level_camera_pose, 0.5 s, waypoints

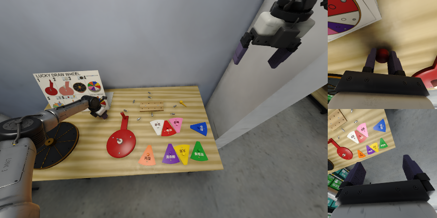R 275 190 307, 0 100 0, 98 0 -18, 94. L -455 707 413, 0 100 0, 90 0 -43, 31. Base. Head 11 56. Camera 736, 0 83 56, 100 0 0
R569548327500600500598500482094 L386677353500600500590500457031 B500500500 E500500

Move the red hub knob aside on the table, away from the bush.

L386679353500600500590500457000
